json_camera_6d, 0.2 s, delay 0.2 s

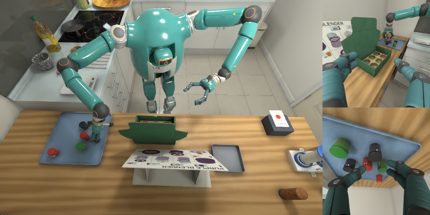R -388 153 835, -47 58 67, 28 81 -51, 46, tips 0 -32 145, 12 31 146, -12 31 146. L 170 -66 824, -83 55 -8, -52 -72 46, 84, tips 0 51 145, 12 -50 146, -12 -50 147. Base. Camera 882, -1 -53 -85
{"right": {"position": [-0.388, 0.153, 0.835], "rotation": [0.837, 0.055, 0.545, 0.279, 0.814, -0.510], "gripper": 0.046, "thumb": [0.000, -0.032, 0.145], "index": [0.012, 0.031, 0.146], "middle": [-0.012, 0.031, 0.146]}, "left": {"position": [0.170, -0.066, 0.824], "rotation": [-0.191, -0.423, -0.886, -0.523, -0.719, 0.457], "gripper": 0.084, "thumb": [0.000, 0.051, 0.145], "index": [0.012, -0.050, 0.146], "middle": [-0.012, -0.050, 0.147]}, "base": [0.000, 0.000, 0.000]}

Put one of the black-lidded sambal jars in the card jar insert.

{"right": {"position": [-0.396, 0.173, 0.870], "rotation": [0.837, 0.055, 0.545, 0.278, 0.815, -0.509], "gripper": 0.057, "thumb": [0.000, -0.038, 0.145], "index": [0.012, 0.037, 0.146], "middle": [-0.012, 0.036, 0.146]}, "left": {"position": [0.170, -0.066, 0.824], "rotation": [-0.191, -0.423, -0.886, -0.523, -0.719, 0.456], "gripper": 0.084, "thumb": [0.000, 0.051, 0.145], "index": [0.012, -0.050, 0.146], "middle": [-0.012, -0.050, 0.147]}, "base": [0.000, 0.000, 0.000]}
